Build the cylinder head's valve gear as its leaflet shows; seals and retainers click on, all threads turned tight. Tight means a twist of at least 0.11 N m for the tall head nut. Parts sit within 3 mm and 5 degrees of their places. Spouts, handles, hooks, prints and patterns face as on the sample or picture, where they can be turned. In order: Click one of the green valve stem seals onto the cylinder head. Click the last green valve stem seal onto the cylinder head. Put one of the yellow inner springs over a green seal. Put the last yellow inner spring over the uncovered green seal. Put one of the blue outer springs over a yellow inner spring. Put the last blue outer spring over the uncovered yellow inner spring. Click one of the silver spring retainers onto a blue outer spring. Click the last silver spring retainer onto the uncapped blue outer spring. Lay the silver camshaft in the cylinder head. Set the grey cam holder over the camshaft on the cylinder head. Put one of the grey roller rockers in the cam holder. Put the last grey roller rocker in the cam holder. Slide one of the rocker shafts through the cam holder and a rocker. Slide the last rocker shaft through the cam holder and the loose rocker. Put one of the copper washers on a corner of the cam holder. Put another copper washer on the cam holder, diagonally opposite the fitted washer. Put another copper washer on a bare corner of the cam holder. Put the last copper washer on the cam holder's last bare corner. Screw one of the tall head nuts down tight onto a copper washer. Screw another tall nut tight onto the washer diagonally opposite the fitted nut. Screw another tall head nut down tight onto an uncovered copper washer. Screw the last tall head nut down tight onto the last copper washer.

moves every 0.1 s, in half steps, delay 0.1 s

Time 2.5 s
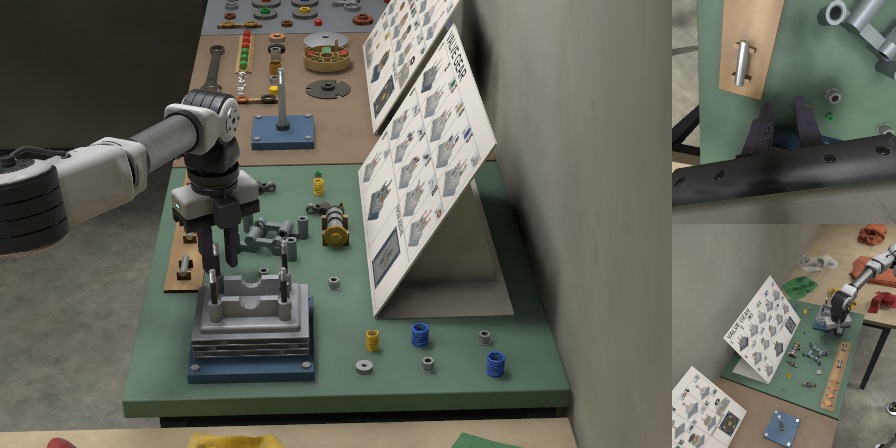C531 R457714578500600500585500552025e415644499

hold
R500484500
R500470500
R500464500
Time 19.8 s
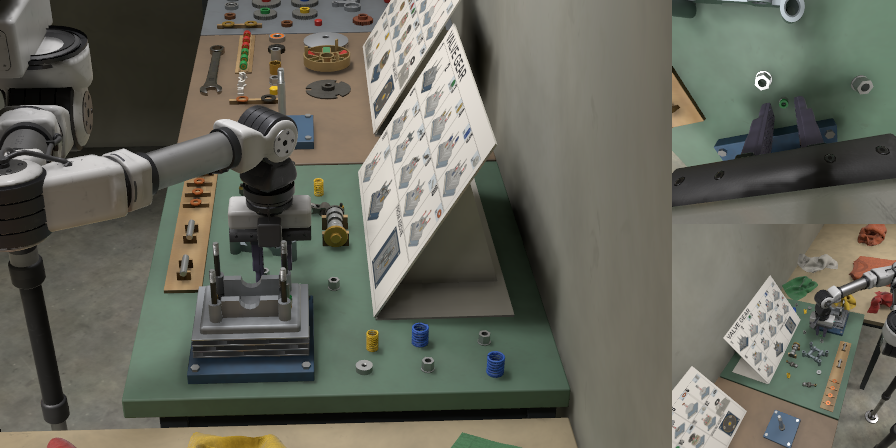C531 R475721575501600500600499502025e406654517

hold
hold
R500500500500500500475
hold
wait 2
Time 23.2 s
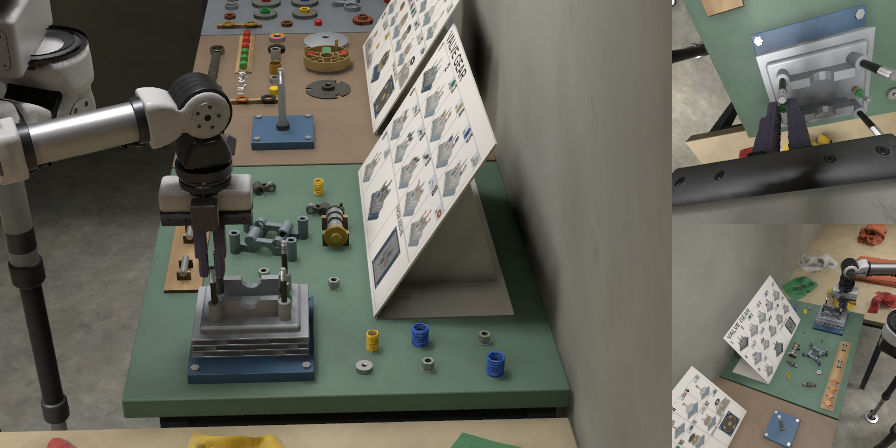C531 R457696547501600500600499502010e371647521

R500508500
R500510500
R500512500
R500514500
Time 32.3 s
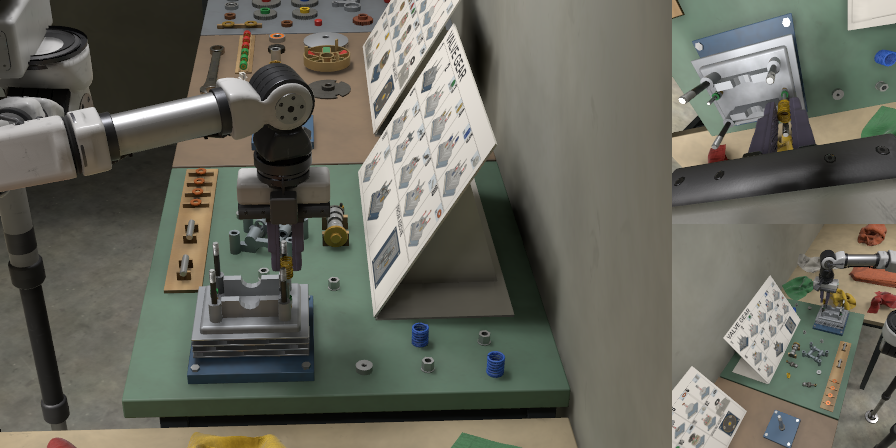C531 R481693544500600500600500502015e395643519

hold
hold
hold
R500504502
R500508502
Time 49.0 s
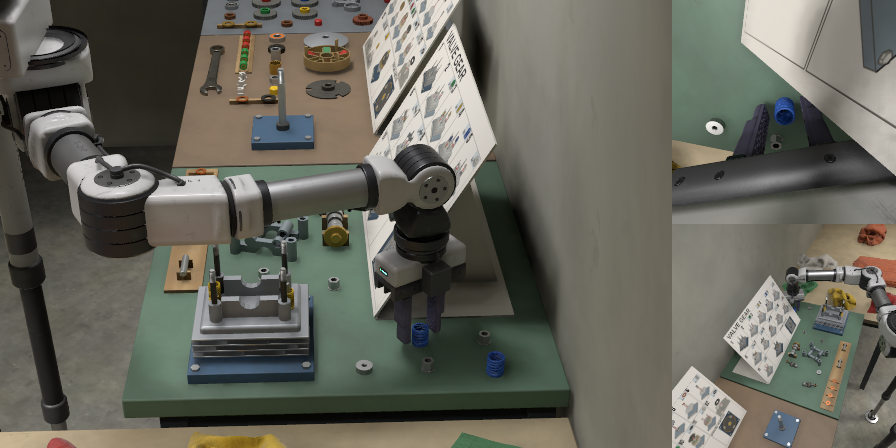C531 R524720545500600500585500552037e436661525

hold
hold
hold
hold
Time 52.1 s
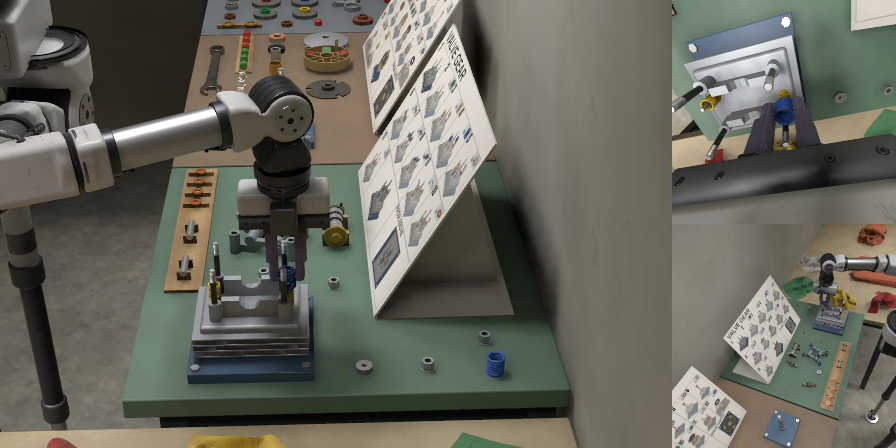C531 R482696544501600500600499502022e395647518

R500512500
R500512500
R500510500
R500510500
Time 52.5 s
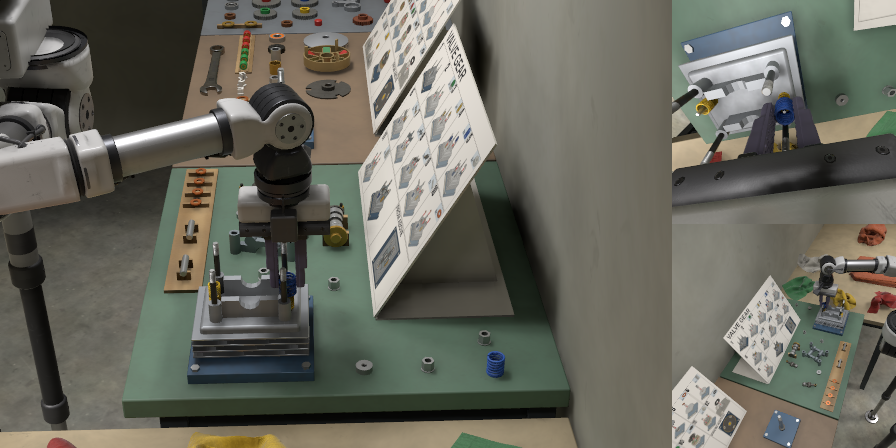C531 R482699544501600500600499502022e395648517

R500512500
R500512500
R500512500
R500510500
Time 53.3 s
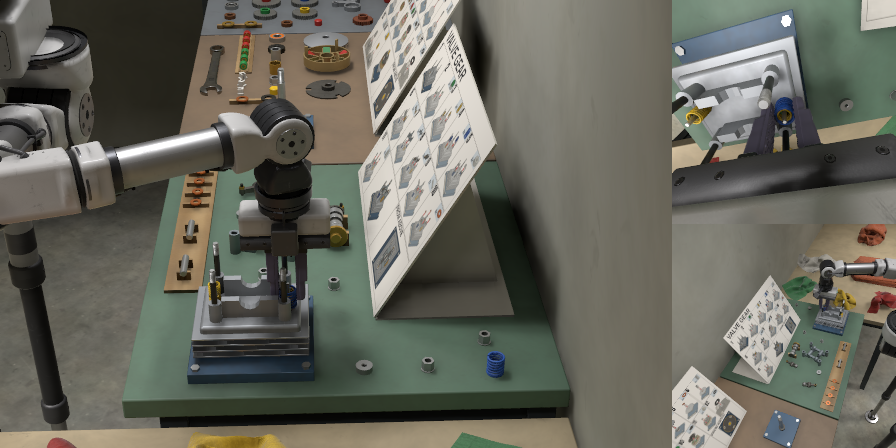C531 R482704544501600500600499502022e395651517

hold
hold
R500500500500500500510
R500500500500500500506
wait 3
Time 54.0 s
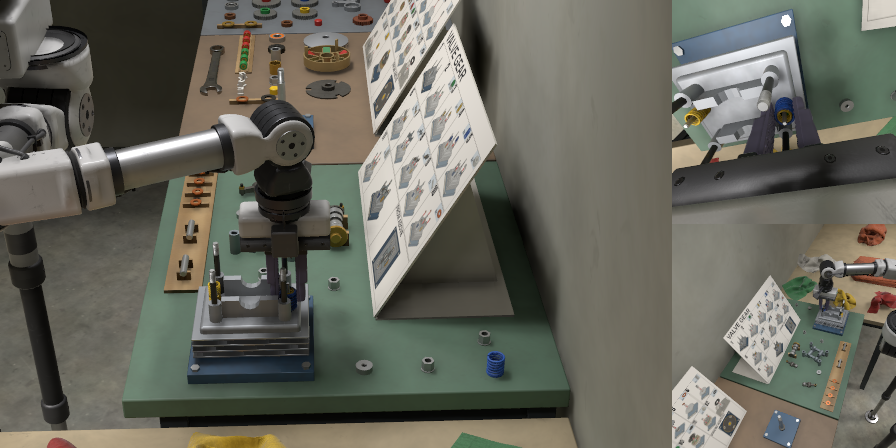C531 R482704544501600500600499502027e395651517

hold
R500486500
R500460500
R502430500
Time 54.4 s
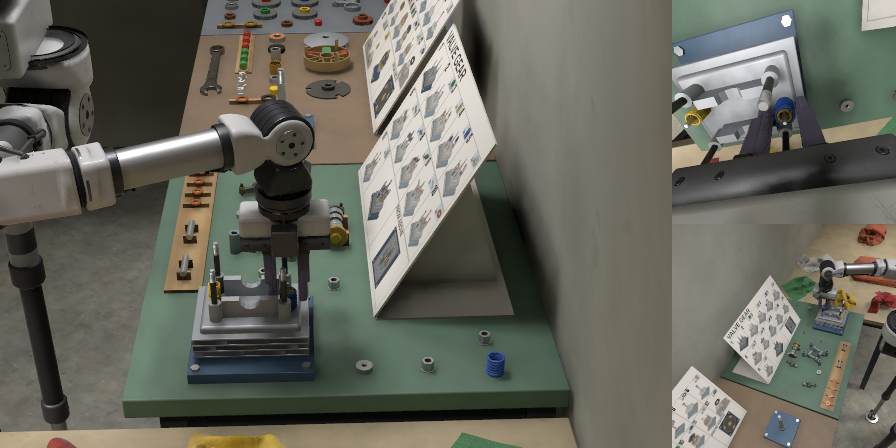C531 R482703544501600500600499502028e395651517

R506406499
R529410493500500502509
R565436481
R597474475
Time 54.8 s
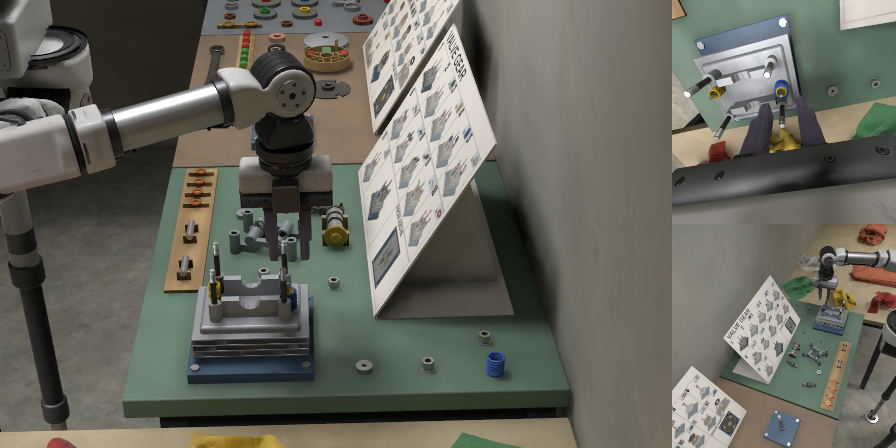C531 R484686543501600500600499502028e398643519

R609502473498500500500
R611522472
R609534473
R609542473
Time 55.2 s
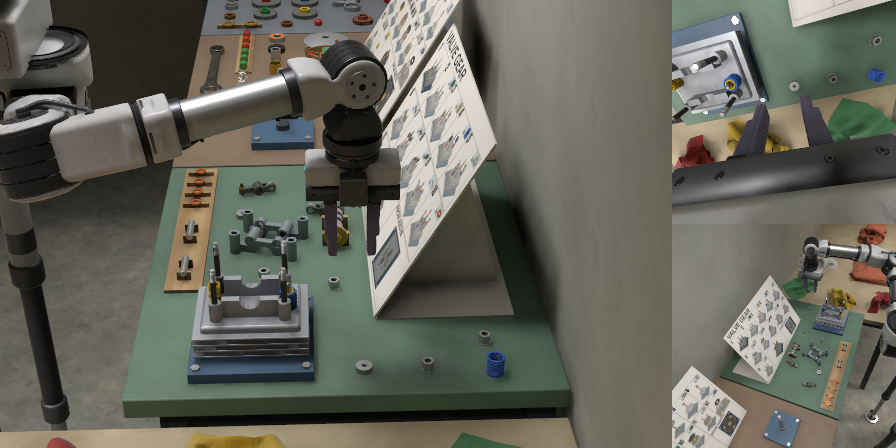C531 R505684538500600500600500502037e418642522

R606546471
R604552472
R602556472
R599562475
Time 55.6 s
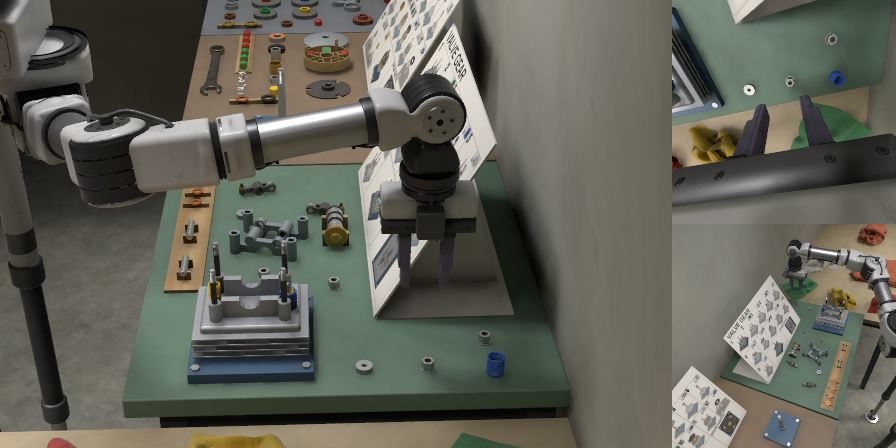C531 R524691533499600501600501502037e438647528

R593570476
R574572481
R544568487
R519550493
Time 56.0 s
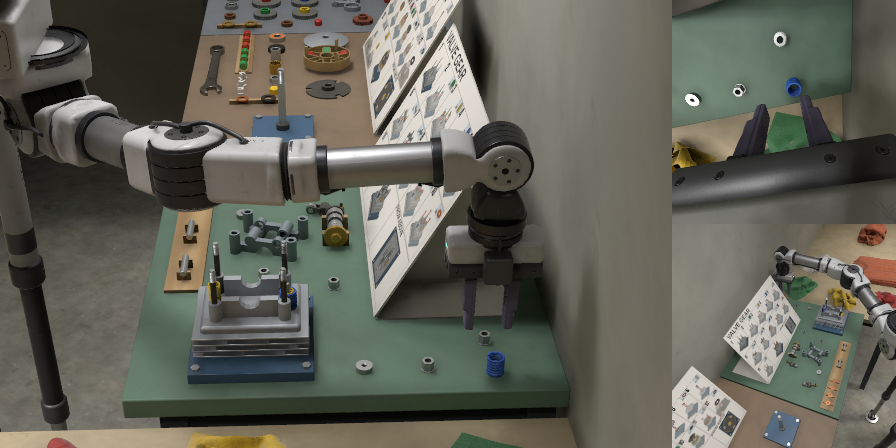C531 R545706529499600501600501502037e456655540

hold
R502506500
hold
hold
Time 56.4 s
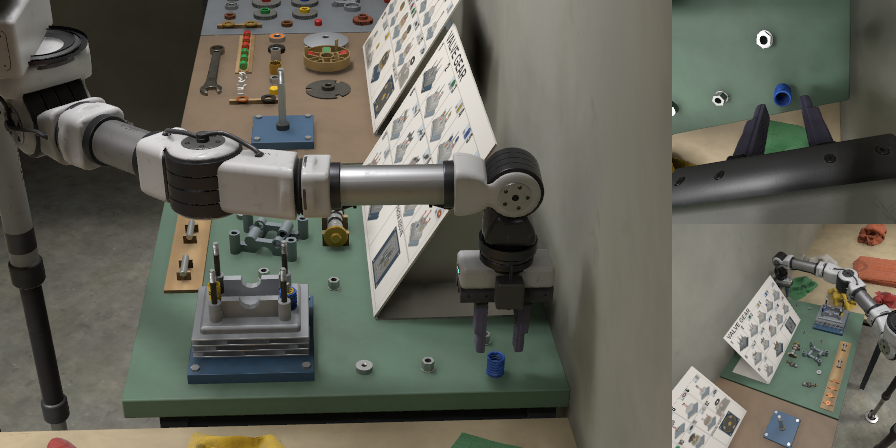C531 R547713528500600500600500502037e458659541

R500514500
R498528500
R498536500
R498532500
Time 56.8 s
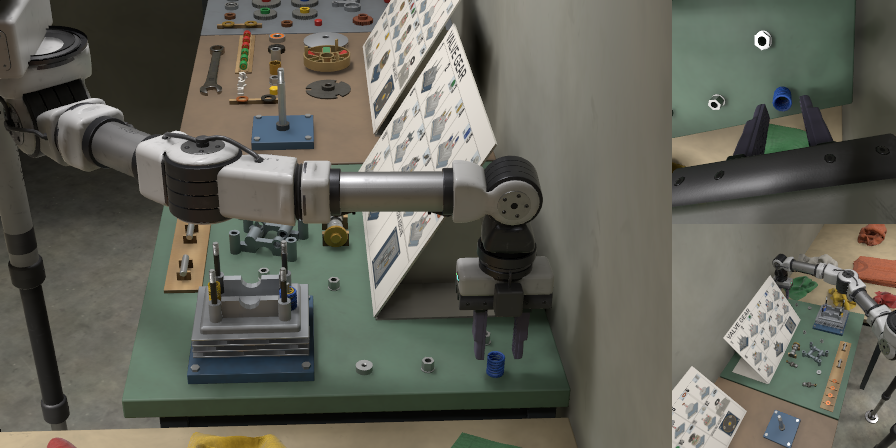C531 R547715528500600500600500502037e458660541

R498520500
hold
R500500500
R500500500500500500463
hold
R500500500
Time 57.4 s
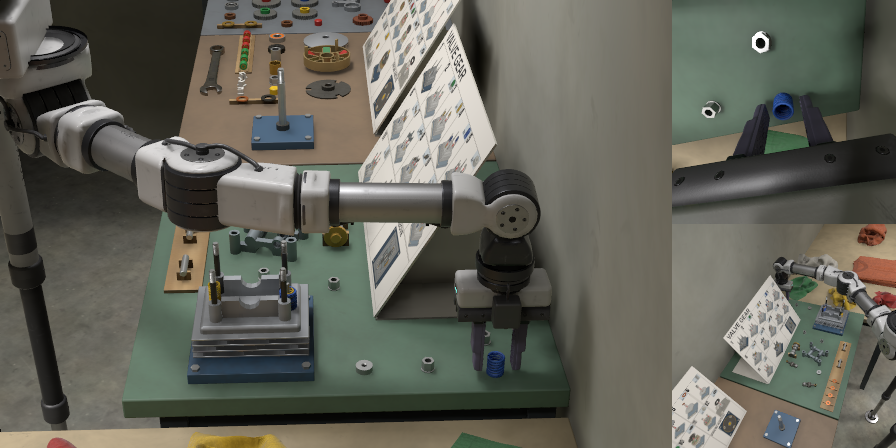C531 R547720528500600500600500502037e458662540

hold
hold
hold
hold
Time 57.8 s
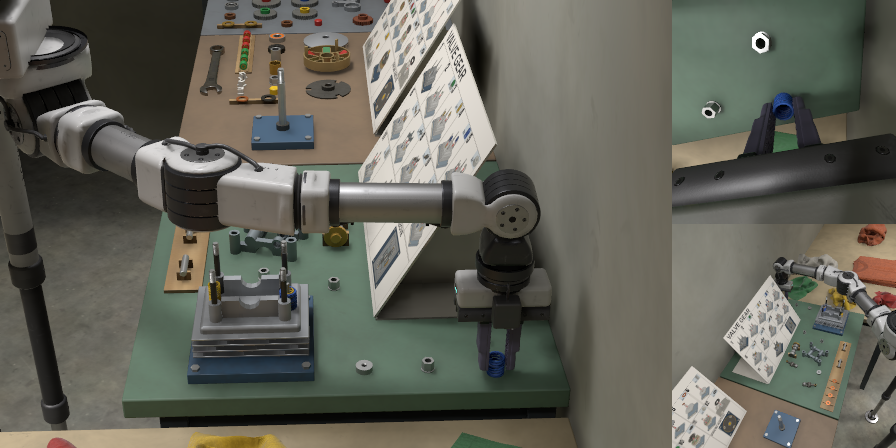C531 R547720528500600500600500502022e458662540

hold
R496476501
R488450503
R467426506
R443420512
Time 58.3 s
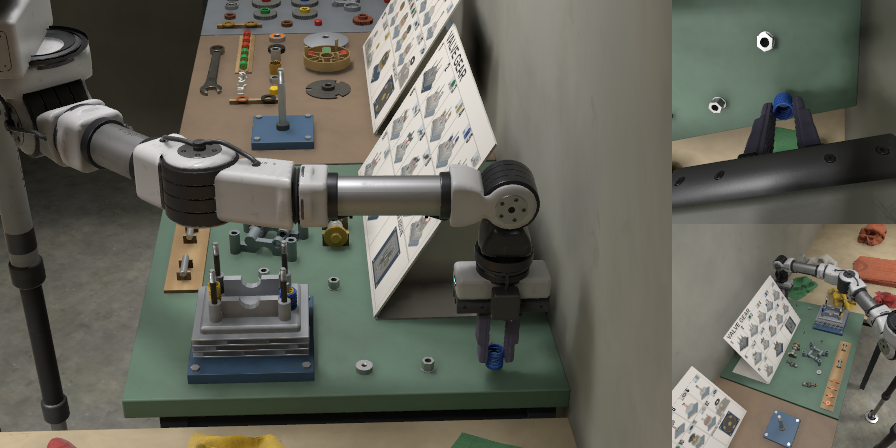C531 R547717528500600500600500502022e457659539

R423424515
R414432518
R408440519
R404442522
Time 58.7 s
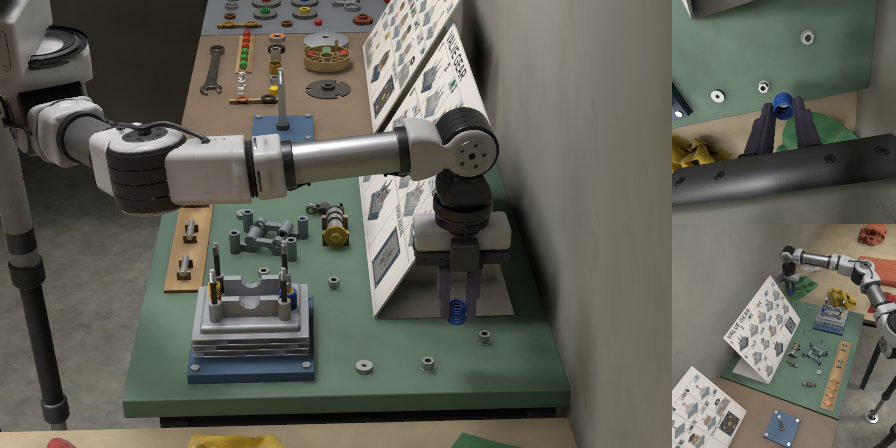C531 R532699531501600499600499502022e442650530

R400448521
R398452522
R398456522
R396460522
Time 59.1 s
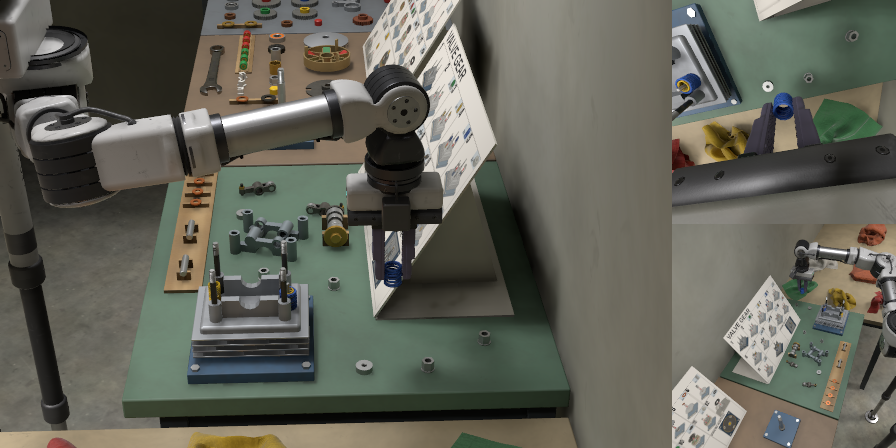C531 R512688535501600499600499502022e423643523

R394466523
R394470523502500501500
R392476523
R390484524
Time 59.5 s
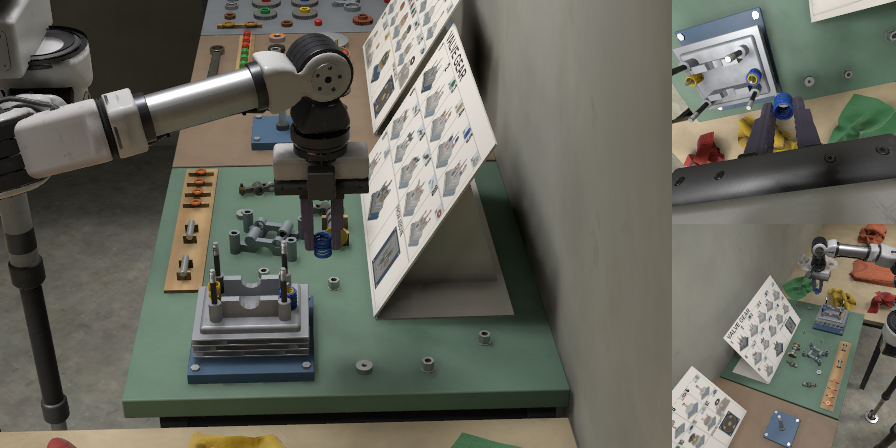C531 R493681539501600499600499502022e403640520

R390498524
R392512523
R406540522
R426562517
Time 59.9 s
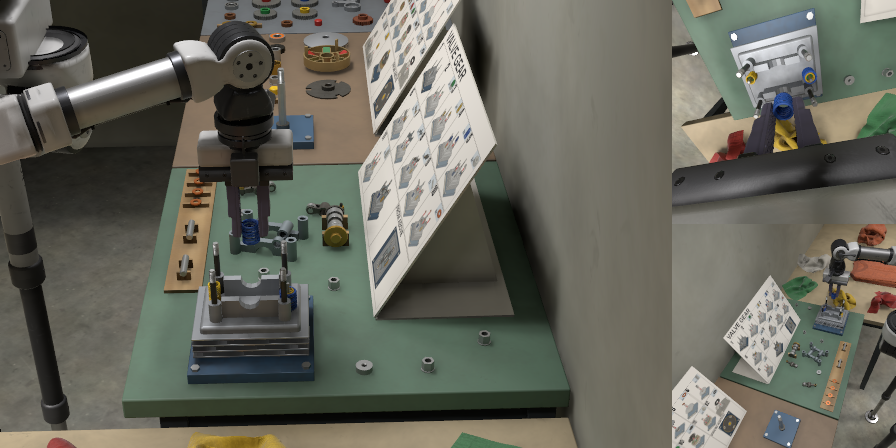C531 R468680544501600499600499502022e383641520

R457568511
R483558504
R496534501
hold
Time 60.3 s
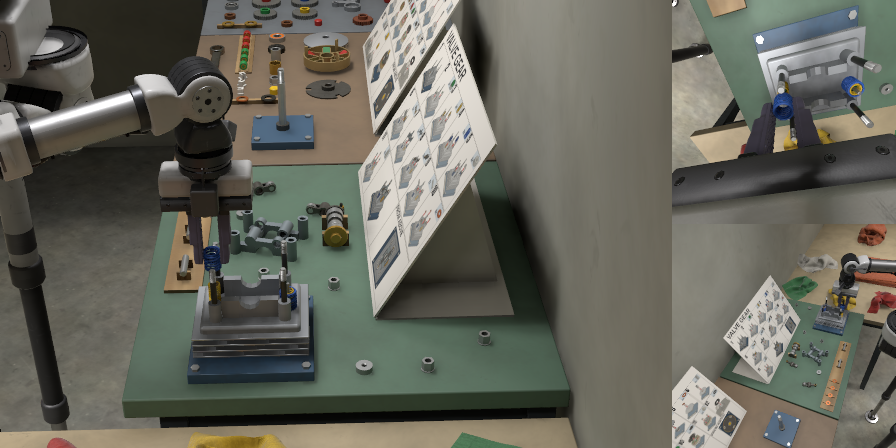C531 R458692547500600500600500502022e372648521

R500500500
hold
R500500500
R500502500
R500506500
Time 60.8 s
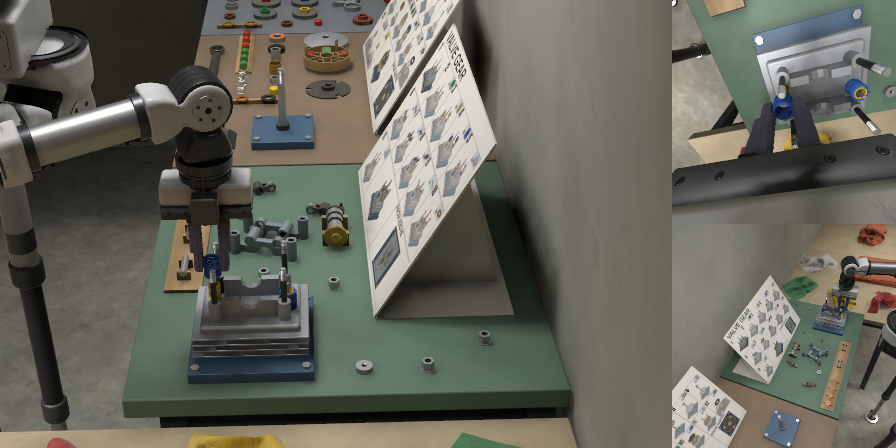C531 R457694547500600500600500502022e372649521

R500508500
R500510500
R500512500
R500512500
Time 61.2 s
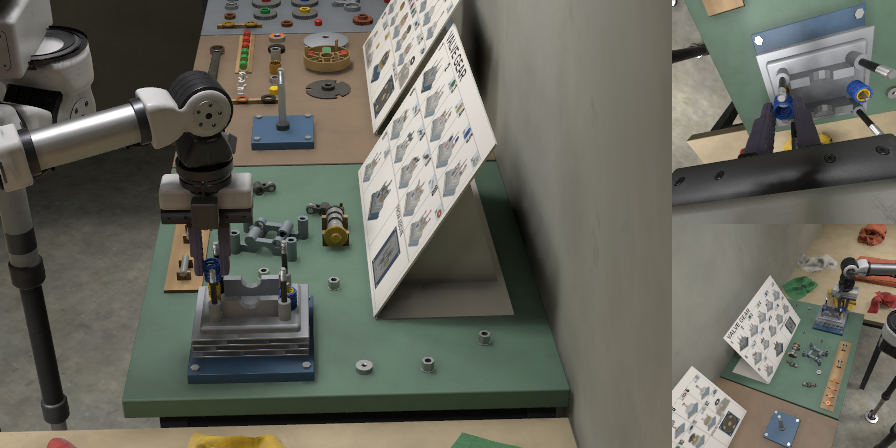C531 R457696546500600500600500502022e372650520

R500510500
R500510500
R500512500
R500512500
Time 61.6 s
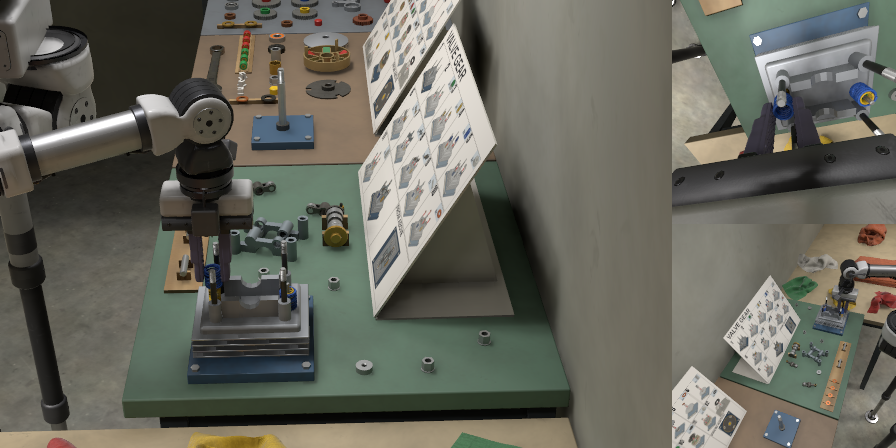C531 R457698546500600500600500502022e372651520

R500512500
R500510500
R500510500
R500512500
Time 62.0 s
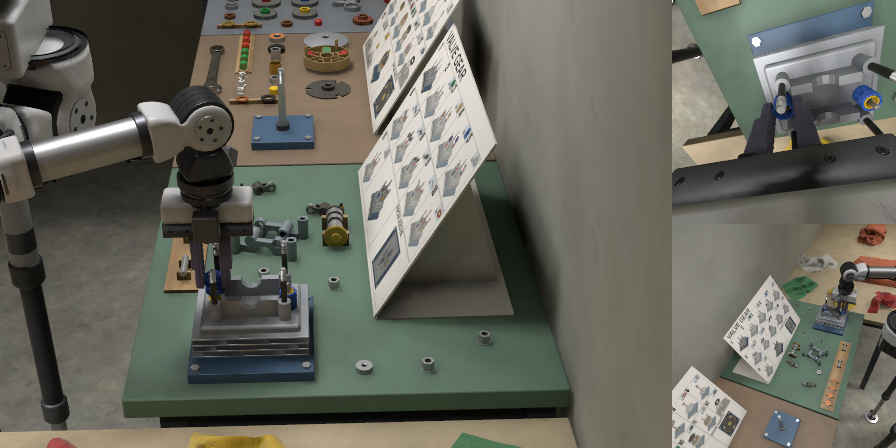C531 R458701546500600500600500502022e372652520

R500512500
R500510500
R500510500
R500510500502500500500
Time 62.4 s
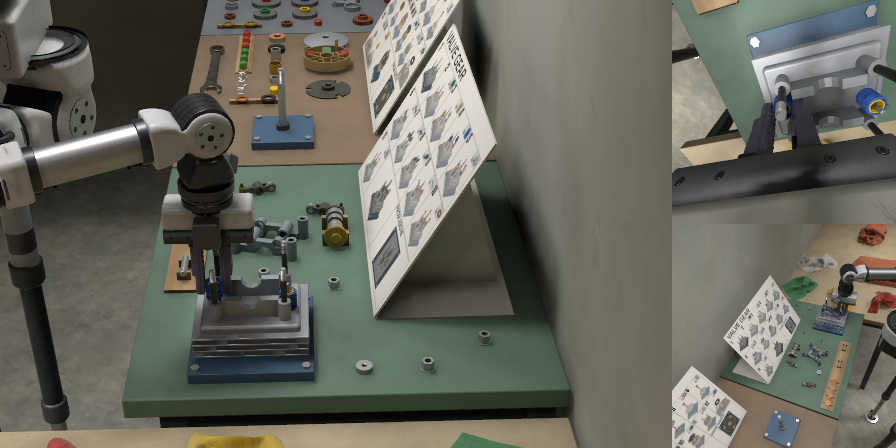C531 R458703546500600499600500502022e372653520

R500508500
hold
hold
R500500500
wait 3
R500500500500500500510
R500500500500500500506
hold
hold
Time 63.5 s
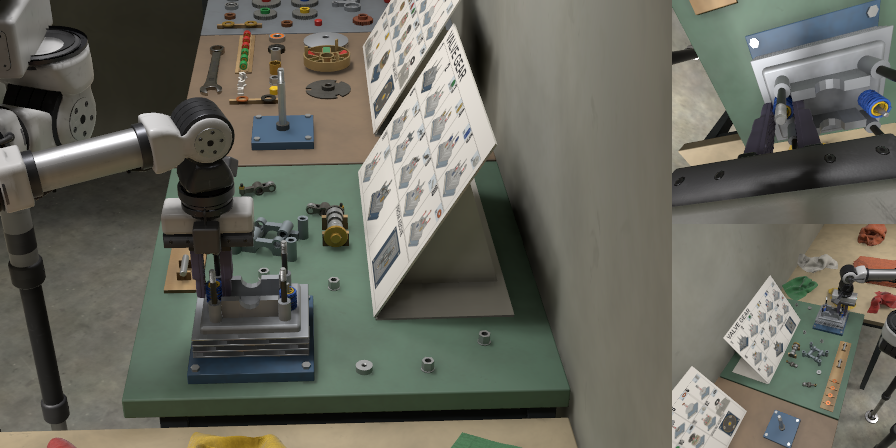C531 R458704546500600500600500502022e371654520

hold
hold
R500492500
R500470500
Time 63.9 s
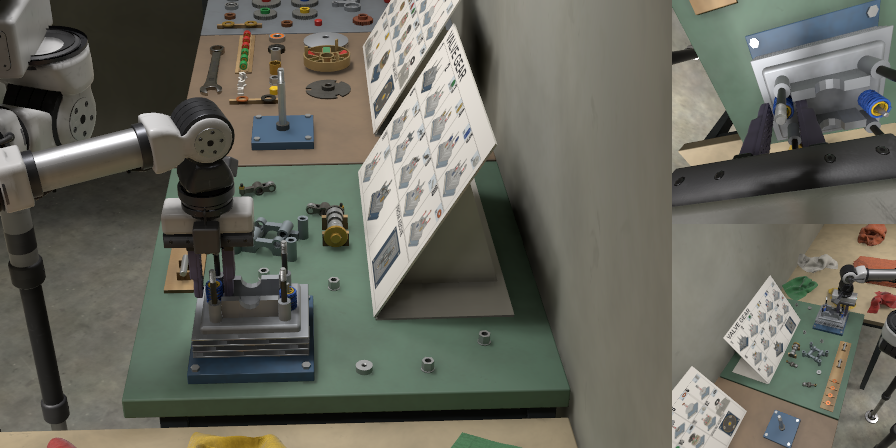C531 R458704546500600500600500502028e371654520

R507444496500500500509
R526422489
R547416484
R571426478498500500500
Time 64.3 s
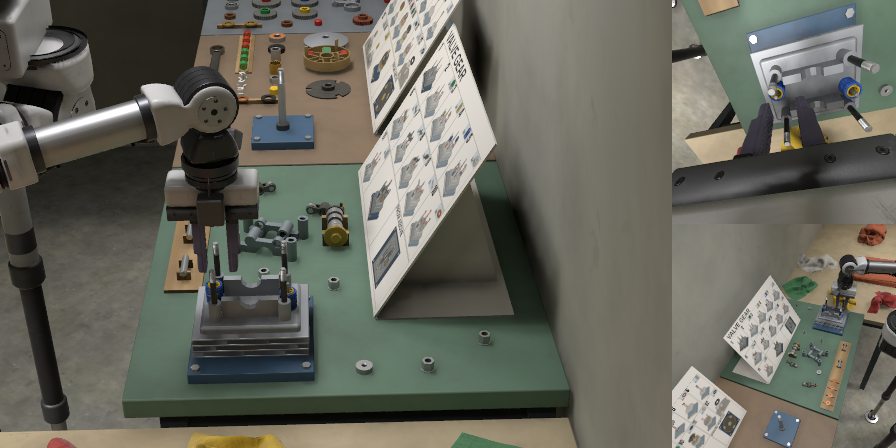C531 R460694546501600500600499502028e374649520

R588444472
R597464469
R601486466
R601508466
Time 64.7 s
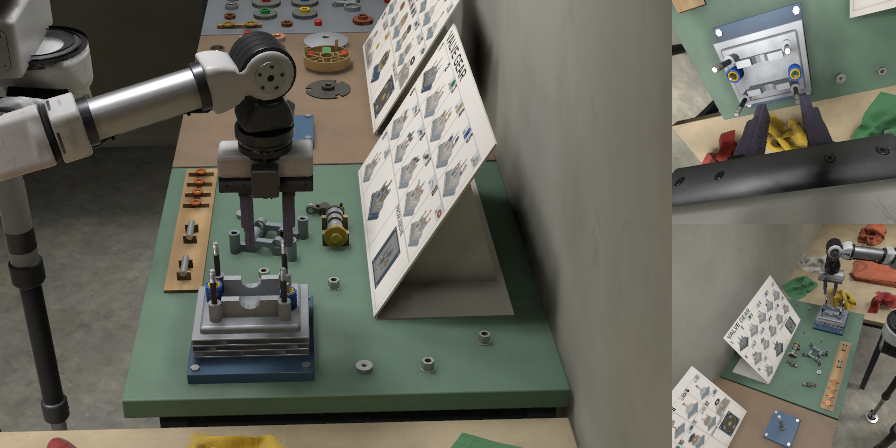C531 R476681540500600500600500502036e391642519

R597532467
R588556472
R572576476
R555594482
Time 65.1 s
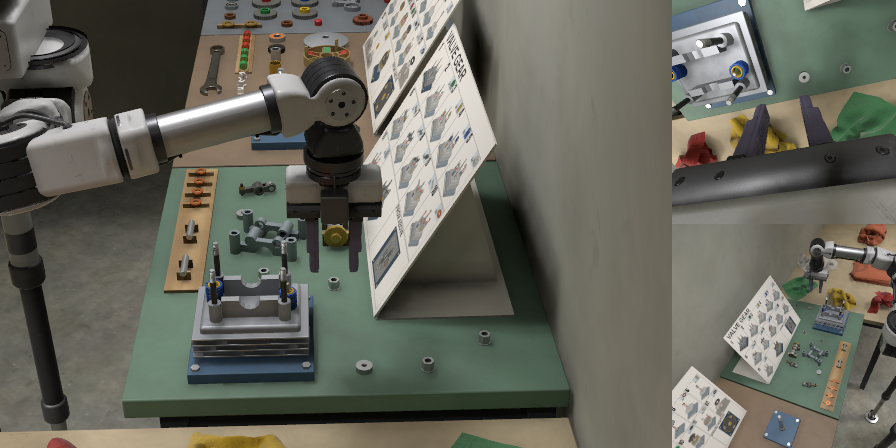C531 R498688533500600501600500502037e409644520

R538604488
R523608492
R511600495
R504582499
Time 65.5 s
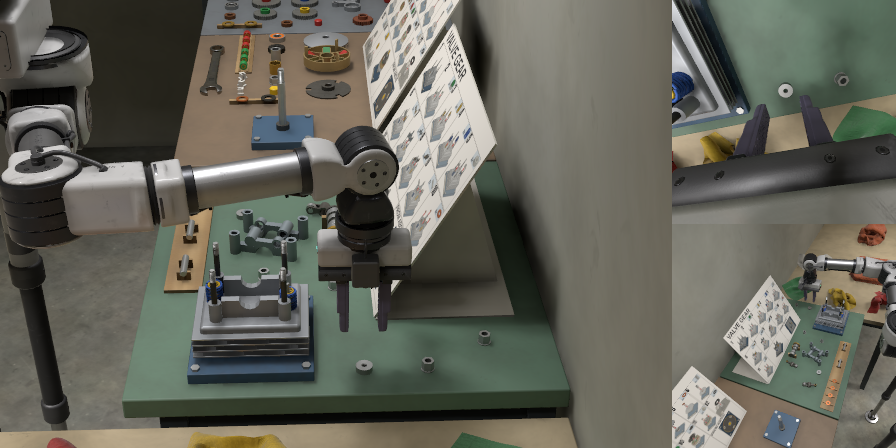C531 R506709531500600500600500502037e416654519

R500556502
R499526502
R498508500
hold
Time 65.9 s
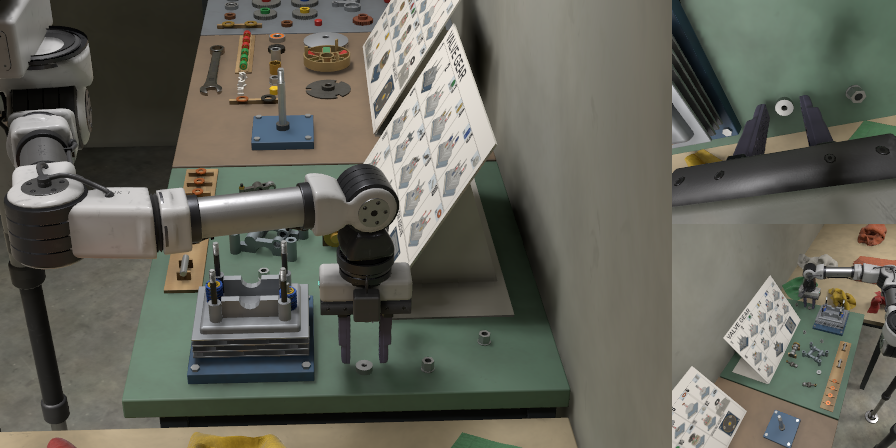C531 R506719531500600500600500502037e417660518

hold
R500510498
R500520498500500500464
R500518498
hold
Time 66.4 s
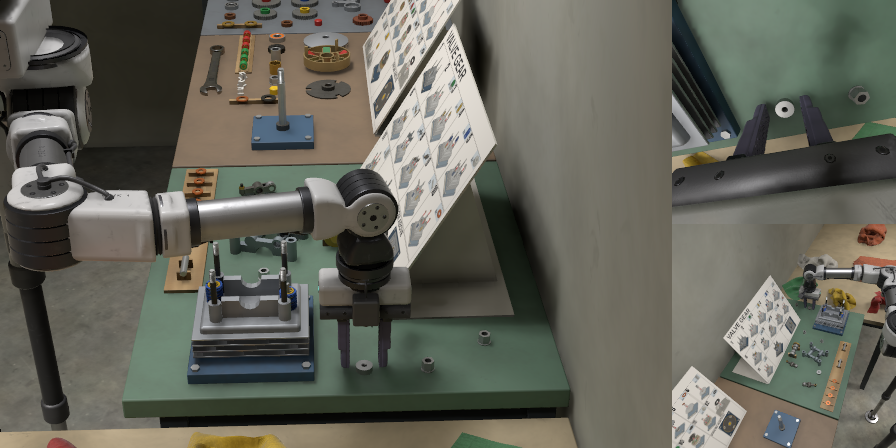C531 R506721531500600500600500502037e416661518

hold
hold
hold
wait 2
R497478503
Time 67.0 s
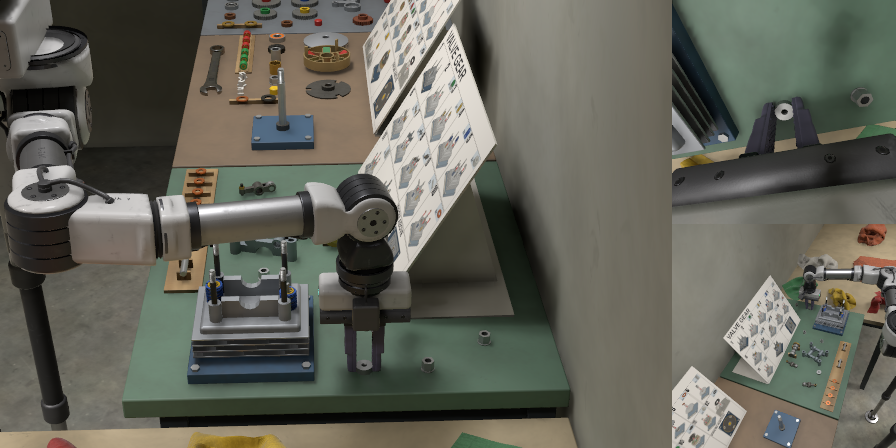C531 R506722531500600500600500502020e416662518

R491452506
R480424511
R471410516
R465402517
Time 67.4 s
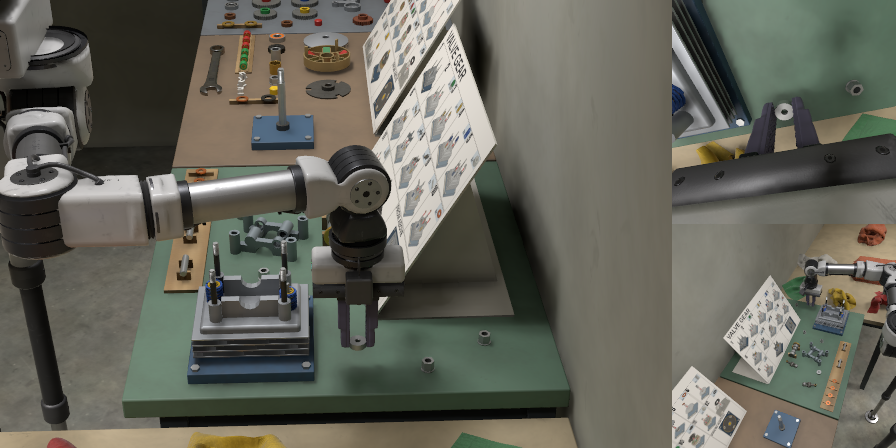C531 R503711532500600500600500502020e414657518

R460404520
R454406524
R449412527
R440424532
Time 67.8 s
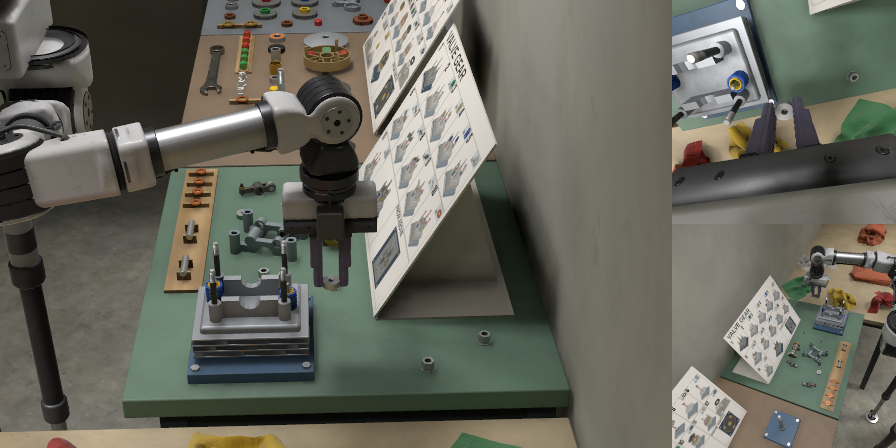C531 R494691537501600500600499502020e407647519

R437446535
R449504527
R468560519
R484578508
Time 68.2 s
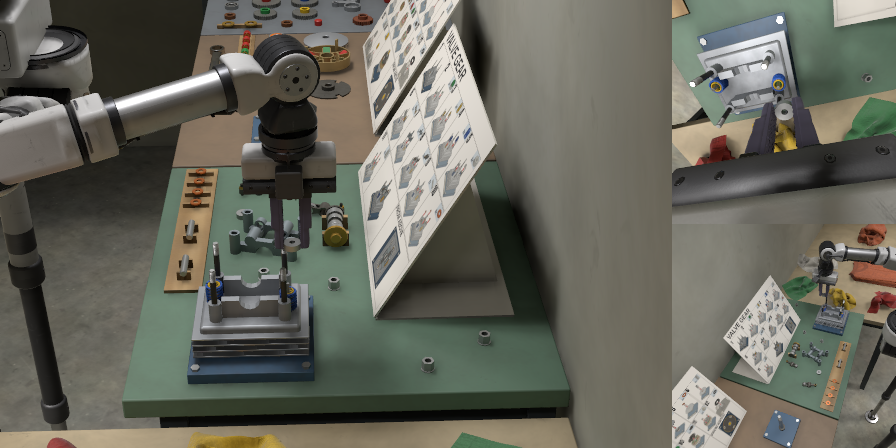C531 R483685543501600499600499502020e398642519

R495562503
R498534500
R500512500
hold
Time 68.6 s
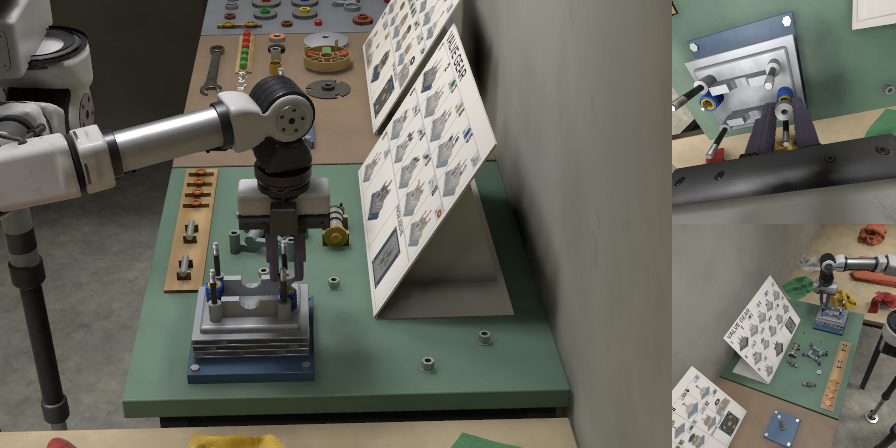C531 R481696544500600500600500502020e396648518

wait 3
R500502500
R500504500
R500508500
R500510500
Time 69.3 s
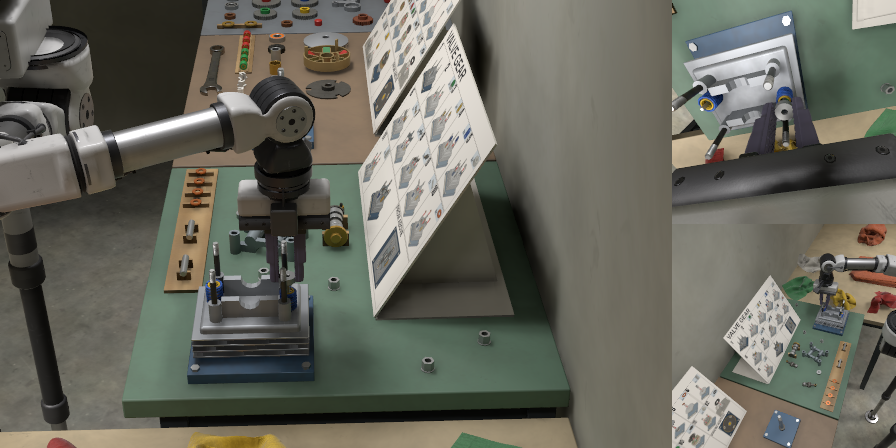C531 R481696544500600500600500502020e396648518

R500510500
R500508500
R500508502
R500508502
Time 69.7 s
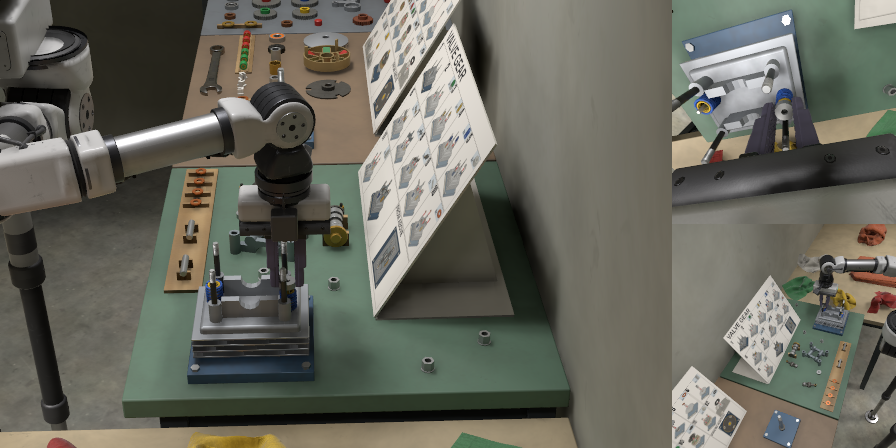C531 R482698544500600500600500502020e396649517

R500506500
hold
hold
hold
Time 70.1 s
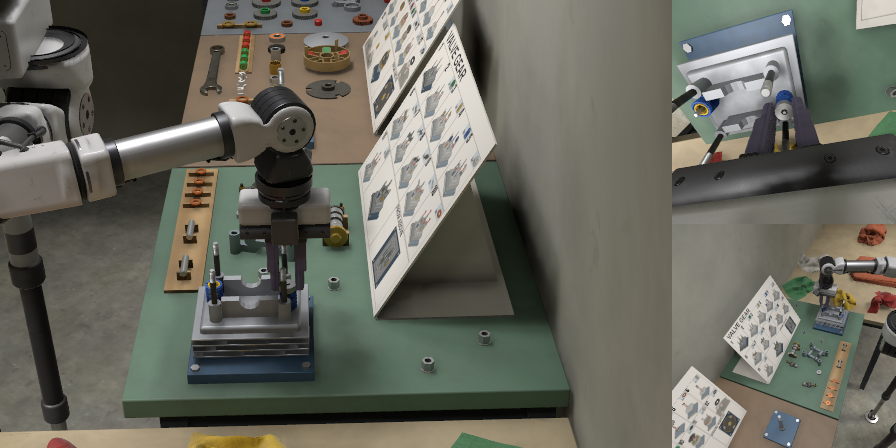C531 R482699544500600500600500502020e396649517

R500500500500500500510
R500500500500500500506
hold
hold
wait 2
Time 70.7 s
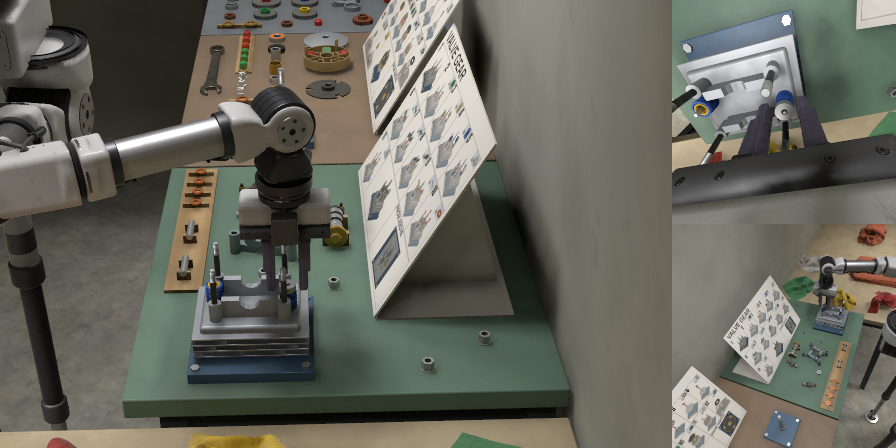C531 R482699544500600500600500502030e396649517

R500496500
R500488502
R500484502
hold
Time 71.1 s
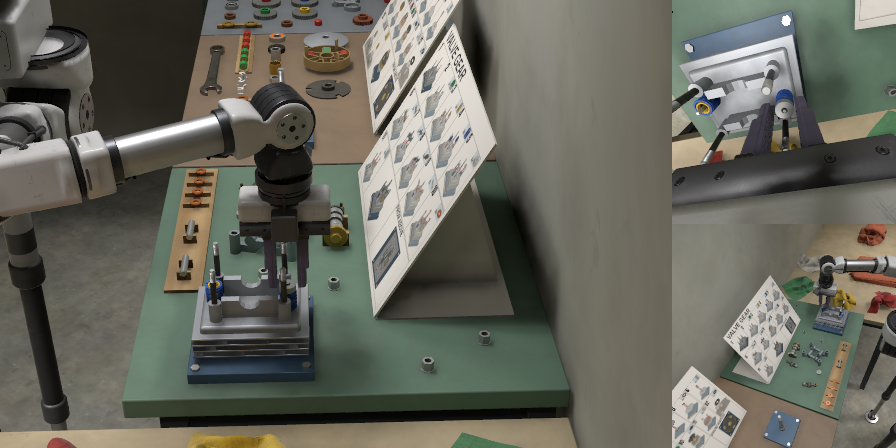C531 R482698544500600500600500502026e396649517

hold
hold
R500500500500500500484
hold
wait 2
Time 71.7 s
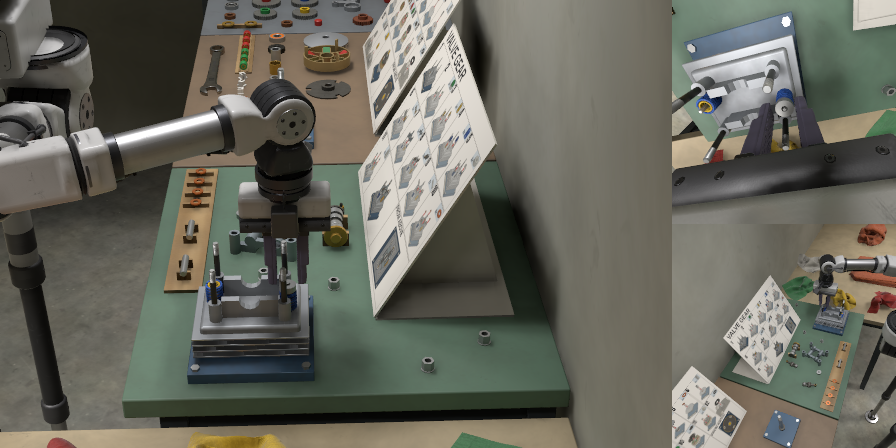C531 R482697544500600500600500502026e396648517

hold
hold
R500504500
R500512500
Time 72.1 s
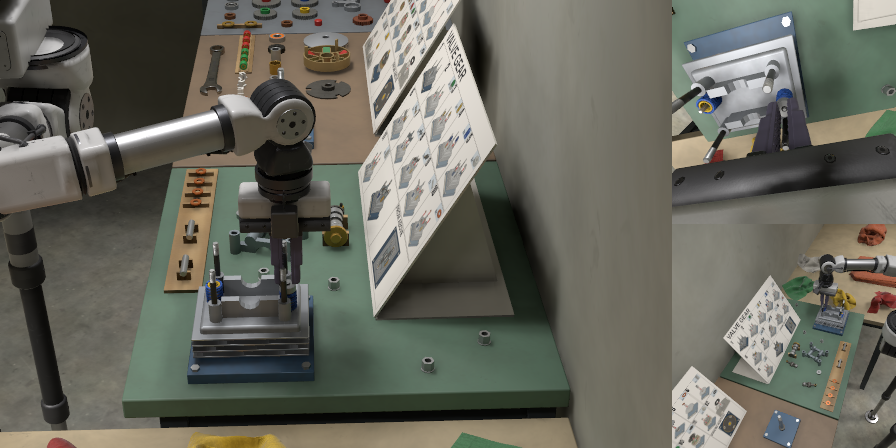C531 R482697544500600500600500502010e396648517

R500518500
R500520500
R500524500
hold
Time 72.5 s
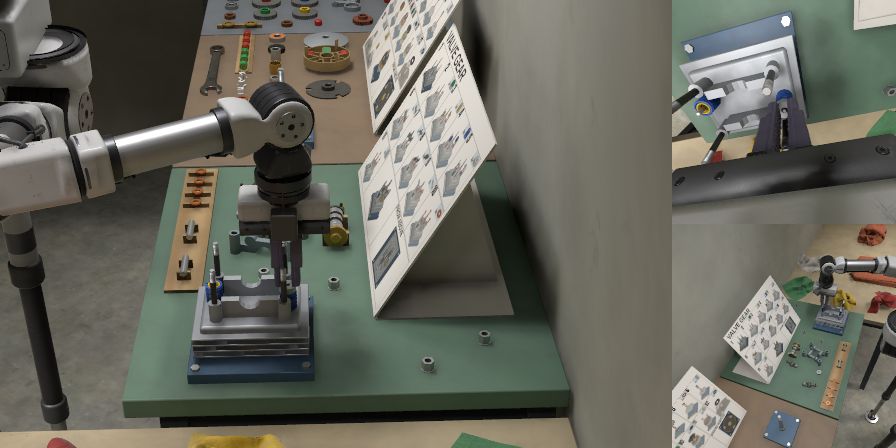C531 R482698544501600499600499502010e396649517

hold
R500496500
R501470504
R504432517
R505412538500500500526
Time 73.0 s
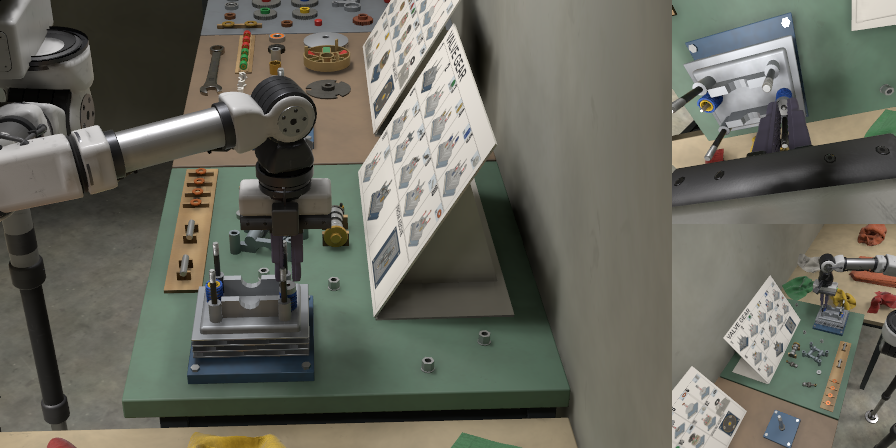C531 R482695545500600500600500502010e396648518

R511428567
R515460593500500500500
R516492605
R515512608
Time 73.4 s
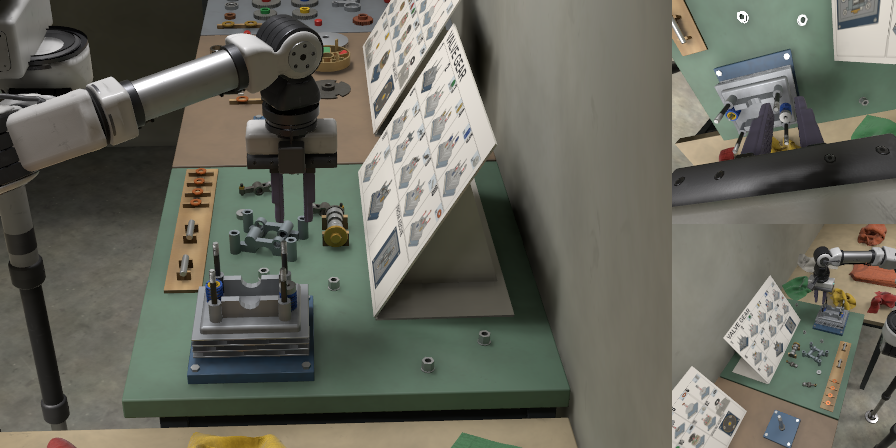C531 R484682560501600500600499502033e403639520

R515528608e564482517
R516540605
R515548601
R514554597
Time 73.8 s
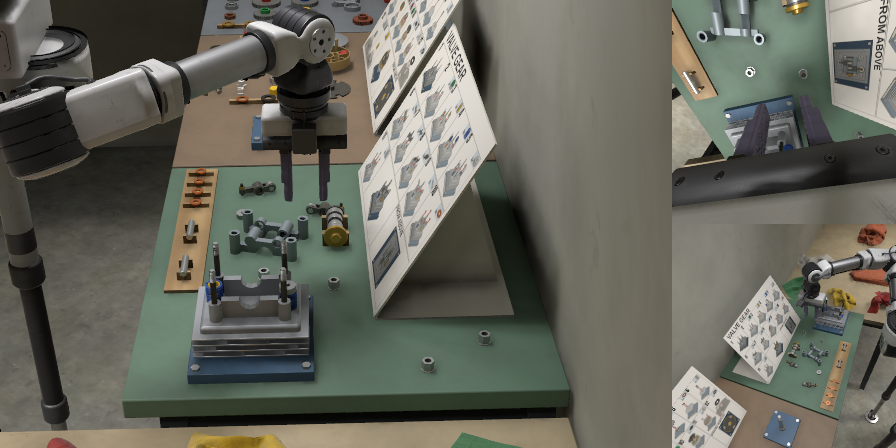C531 R487688582500600500600500502036e416635524

R513562592
R510566582
R509562560
R505550538
